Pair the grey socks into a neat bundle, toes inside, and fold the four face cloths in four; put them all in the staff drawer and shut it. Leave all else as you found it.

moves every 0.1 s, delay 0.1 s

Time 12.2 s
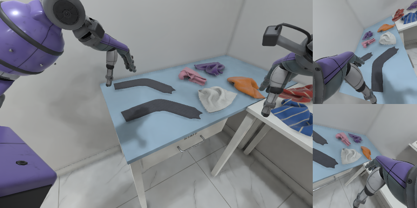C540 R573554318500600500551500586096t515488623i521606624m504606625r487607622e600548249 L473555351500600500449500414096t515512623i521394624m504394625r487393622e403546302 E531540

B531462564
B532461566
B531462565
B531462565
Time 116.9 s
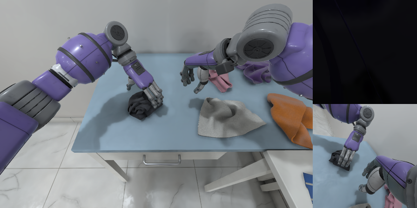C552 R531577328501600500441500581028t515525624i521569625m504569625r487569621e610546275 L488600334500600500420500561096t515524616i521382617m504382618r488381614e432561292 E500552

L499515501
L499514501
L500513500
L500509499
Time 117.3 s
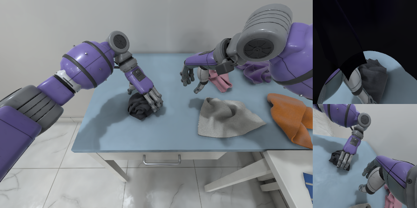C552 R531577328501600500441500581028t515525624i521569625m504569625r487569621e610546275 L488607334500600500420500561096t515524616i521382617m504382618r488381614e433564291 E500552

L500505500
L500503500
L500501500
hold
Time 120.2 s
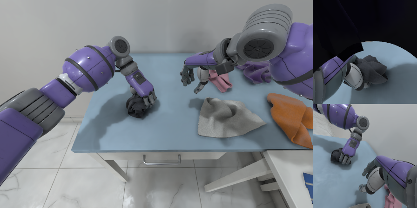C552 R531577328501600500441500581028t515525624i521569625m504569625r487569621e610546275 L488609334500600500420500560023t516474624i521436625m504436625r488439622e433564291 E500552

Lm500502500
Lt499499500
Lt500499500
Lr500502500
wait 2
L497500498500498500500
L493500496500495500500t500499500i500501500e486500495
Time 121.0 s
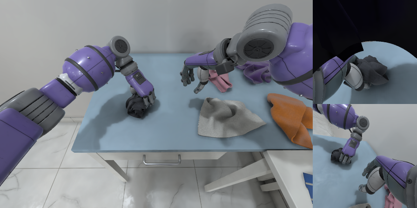C552 R531577328501600500441500581028t515525624i521569625m504569625r487569621e610546275 L488609334500600500420500560024t516476624i521437625m504438625r488443622e432564290 E500552

L488499494500491500500
L484498492500489500500
L481499489500487500500m500501500
L478499488500485500500
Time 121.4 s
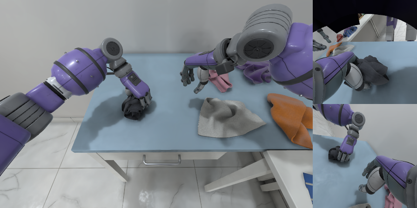C552 R531577328501600500441500581028t515525624i521569625m504569625r487569621e610546275 L482608331500600500413499549025t515477624i521437626m504438625r488443622e422566285 E500552

L477499488500484499500
L478498488500484499500i500502500
L478499488499485500500
L477500488499485500500
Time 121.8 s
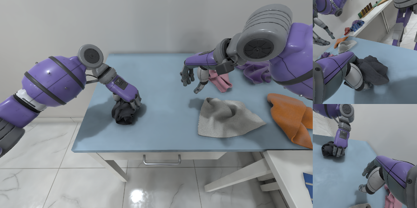C552 R531577328501600500441500581028t515525624i521569625m504569625r487569621e610546275 L473608326500600501404500527025t515477624i521437626m504438625r488443622e409567274 E500552

L477501489500485500500t500497500m500501500r500501499
L477501489500485500500
L477501489500485500500
L477501489499485500500i500503500m500502500r500501500
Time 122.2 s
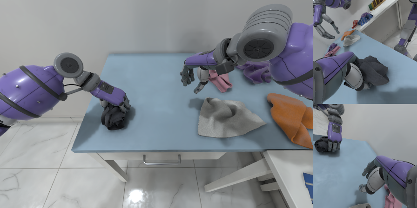C552 R531577328501600500441500581028t515525624i521569625m504569625r487569621e610546275 L463608321500600500400500504024t515477625i521437626m504439626r488444621e398566263 E500552

L479501490499487500500
L482501492500489499500t500497499i500503499r500502500
L486502494500492500500t500496500i500503499
L490501496500494500500m500502499
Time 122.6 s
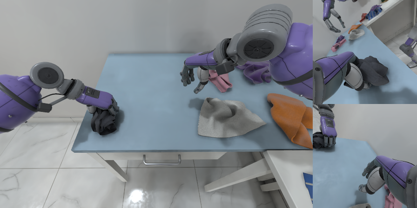C552 R531577328501600500441500581028t515525624i521569625m504569625r487569621e610546275 L454608317500600500401500485023t514477624i521439626m504440626r488445622e391563254 E500552

L495501498500497500500
Lt501496499r500501500
L500500500i500503499
Lt501496499
Lr500501500
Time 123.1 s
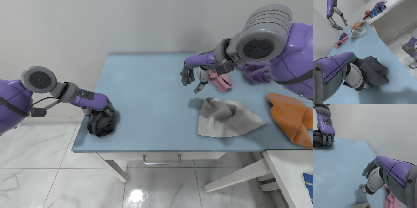C552 R531577328501600500441500581028t515525624i521569625m504569625r487569621e610546275 L453608316500600500402500482021t514476625i522440625m504440625r488446622e390562252 E500552

Lt501504501i500493502m500492502r499491503
Lt501521500i500469501m500472502r498464503
Lt501539496i500456497m500453498r499445496
Lt500539493i499458493m500455494r501456494
Lt500524493i499475492m500472493r502477494
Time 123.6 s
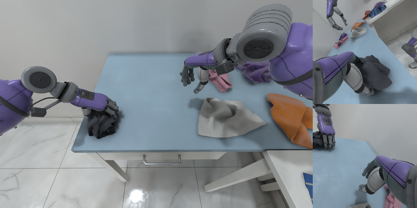C552 R531577328501600500441500581028t515525624i521569625m504569625r487569621e610546275 L453608316500600500402500482096t515511623i521397624m504397625r486396621e390562252 E500552

Lt501510496r501489496
hold
Lt502501500
Lt499500500
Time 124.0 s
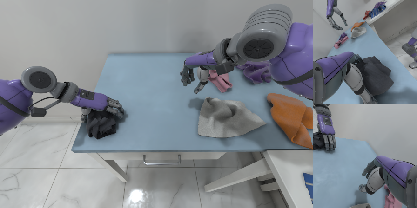C552 R531577328501600500441500581028t515525624i521569625m504569625r487569621e610546275 L453608316500600500402500482096t516521619i521387619m504386621r487385617e390562252 E500552

hold
hold
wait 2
L500495500
L500488500
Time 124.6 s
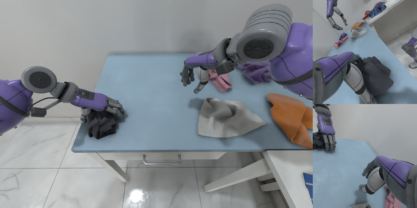C552 R531577328501600500441500581028t515525624i521569625m504569625r487569621e610546275 L453608316500600500402500482096t515520619i521387619m504386621r487385617e390562252 E500552

L500481500
L500476500500499500500e496489503
L500472500e496487504
L500471500500499500500
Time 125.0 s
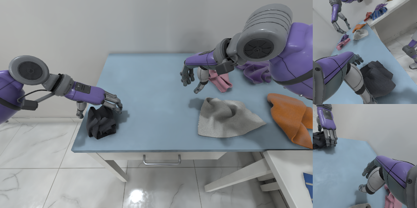C552 R531577328501600500441501581028t515525624i521569625m504569625r487569621e610546275 L453598316500600500402500481096t515520619i521387619m504386621r487385617e388557253 E500552

L500471502500494500500
L500474503499489500500
L501476506500485500500
L502478509500484499500
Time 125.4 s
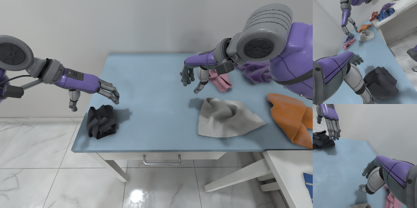C552 R531577328501600500441500581028t515525624i521569625m504569625r487569621e610546275 L453586317500600500406500467096t515520619i521387619m504386621r487385617e387553254 E500552

L503479512500484499500
L504480515500484500500
L504482517500484500500
L505483519500484500500
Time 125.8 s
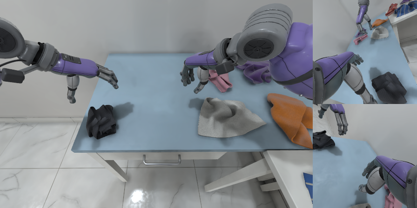C552 R531577328501600500441500581028t515525624i521569625m504569625r487569621e610546275 L454578323500600500416500445096t515520619i521387619m504386621r487385617e388552258 E500552

L504486519500485500500
L504490518500487500500
L503493515500490500500
L502495510501494500500
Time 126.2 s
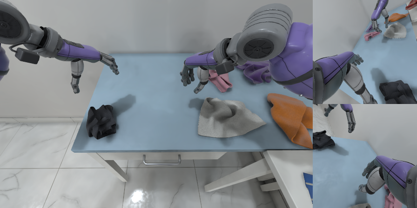C552 R531577328501600500441500581028t515525624i521569625m504569625r487569621e610546275 L456573331500600499429500430096t515520619i521387619m504386621r487385617e392552264 E500552

L501498505501497500500
hold
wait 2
Li500500501
Lt500498501i500502502m500501501r500501500
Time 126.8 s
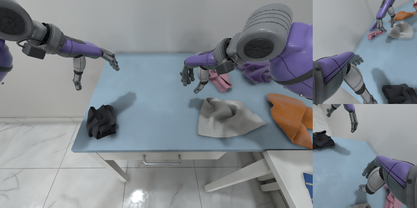C552 R531577328501600500441500581028t515525624i521569625m504569625r487569621e610546275 L456572332500600500430500428096t515520619i521386619m504386621r487385617e392552265 E500552

Lt500496503i500505504m500504503r500503501
Lt500493504i500507504m500506504r500505503
Lt500493503i500506503m500507503r500506504
Lm500505502r500505503
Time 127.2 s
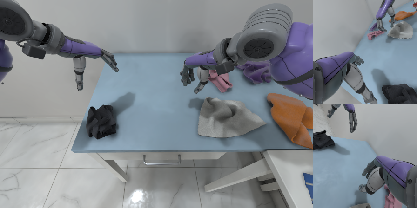C552 R531577328501600500441500581028t515525624i521569625m504569625r487569621e610546275 L456572332500600500430500428096t515514622i521392623m504391624r487390620e392552265 E500552

Lt500498501
hold
Lr500501500
B500498500
B500492500
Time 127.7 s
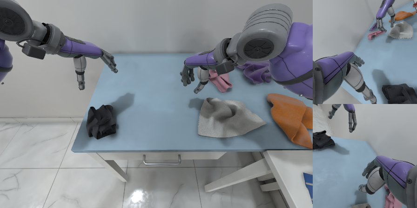C552 R531577328501600500441501581028t515525624i521569625m504569625r487569621e610546275 L456572332500600500430500428096t515512623i521394624m504394625r487393621e393552265 E500552

B500484500
B500477500
B500472500
B500470500
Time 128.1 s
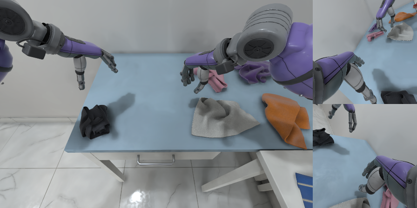C552 R531577328501600500441500581028t515525624i521569625m504569625r487569621e610546275 L456572332500600500430500428096t515512623i521394624m504394625r487393621e392552265 E500552

B500470500
B500472500
B500477500
L499500500 B500484500
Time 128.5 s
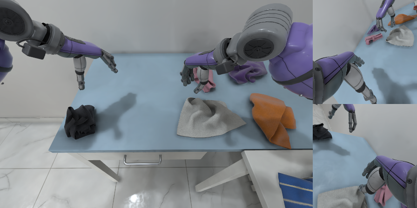C552 R531577328501600500441500581028t515525624i521569625m504569625r487569621e610546275 L456572332500600500430500428096t515512623i521394624m504394625r487393621e392552265 E500552

hold
hold
hold
hold
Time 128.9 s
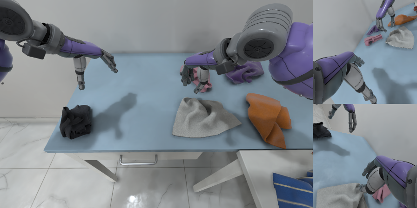C552 R531577328501600500441501581028t515525624i521569625m504569625r487569621e610546275 L456572332500600500430500428096t515512623i521394624m504394625r487393621e393552265 E500552

hold
hold
hold
R505500499t500498500i500502500m500502500r500502500 L506500498500499500500t500494502i500502501m500502500r500502500
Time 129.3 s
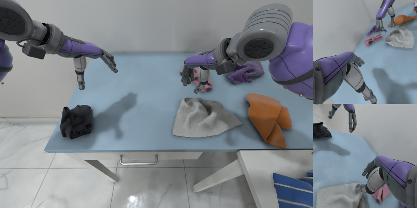C552 R531577328501600500441500581028t515525624i521569625m504569625r487569621e610546275 L456572332500600500430500428096t515512623i521394624m504394625r487393621e392552265 E500552

R512500497500501500500 L514500496500497500500t500489501i500507501m500507500r500508500
R520500495500502500500 L524501494500495500500t500485501i500511501m500512500r500512500
R526500494500503500500 L531502492500493500500t500489500i500513500m500512500r500512500
R531500493500504501500 L536502490500492500500t500490500i500512500m500512500r500512500
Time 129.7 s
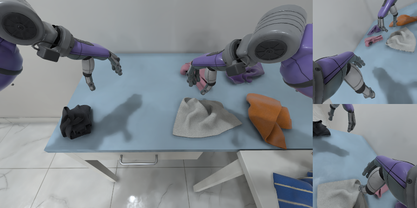C552 R539577327501600500443500582032t515523624i521570625m504570625r487570621e615545268 L465573330500600500436500423077t515497625i521406625m504405625r487405621e396554269 E500552

R533500492500504501500 L540504488500492500500t500488500i500512500m500512500r500512500
R534500492500504500500 L542506486500491500500t500488500i500513500m500512500r500512500
R531501492500504500500 L540506486500491500500t500489500i500512500m500512500r500512500
R530501492499504500500 L539507485500491500500t500491500i500512500m500512500r500512500
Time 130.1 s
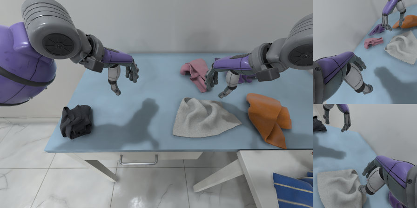C552 R553577323500600500449500586032t515523624i521570625m504570625r487570621e623541255 L483575324500600500446500416048t515484625i521422625m504420625r487420621e406558278 E500552

R528501492500504500500 L538508484500491500500t500492500i500505500m500505500r500505500
R528502492501503500500 L539510483501491500500t500498500i500504500m500505500r500505500
R527506491501503501500 L541511481501492499500t500501500i500501500m500501500
R527511490501503501500 L542514478501493499500t500496499i500505500m500503500
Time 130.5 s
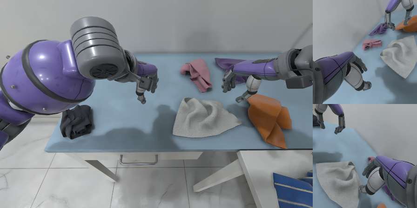C552 R565578320499600501453499588032t515523624i521570625m504570625r487570621e628536243 L500579317500600501458501409036t515479625i520429625m504428625r487428622e421563286 E500552

R527516490501502501500 L543517475502493500500t500498500i501501500e544513512
R525521491501502501500 L540520475502492500500t500495499i500502499e543513508
R522525492502503501500 L536522478502492499500t500501500i500499500
R516527493 L527525484501493499500t500501500
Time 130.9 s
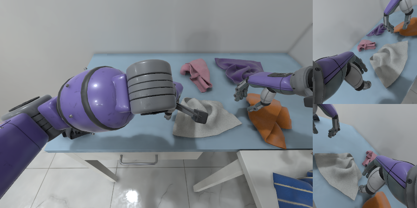C552 R576587316498600503456496590032t515523624i521570625m504570625r487570621e630530232 L517588307501600504469504405030t515475624i521431625m504429625r487429621e439570289 E500552

R511529495501502500500 L519527488501493499500e518510498
R505530498 L509528494501494500500e505502500
R501529500501501500500 L502528498501496500500e497504497
R500525500 L499525500500498500500
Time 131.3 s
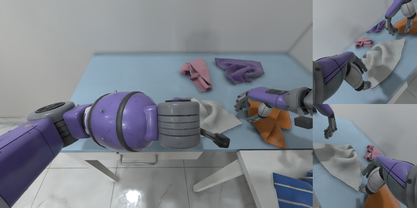C552 R579600315498600505458495591032t515523624i521570625m504570625r487570621e630531231 L522600304501600506478506403032t515477624i521430625m504429625r487429621e444573288 E500552

R500519500 L500519500
R500509500 L500510500500499500500
hold
hold
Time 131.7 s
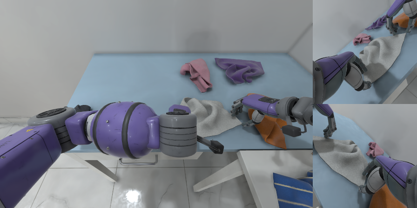C552 R579605315498600505458495591032t515523624i521570625m504570625r487570621e630533232 L522605304501600505479505402032t515477624i521430625m504429625r487429621e443575287 E500552

R500500500
hold
R500502500 L500503500
R500505500 L500505500
R500506500 L500506500
R500506500 L500506501
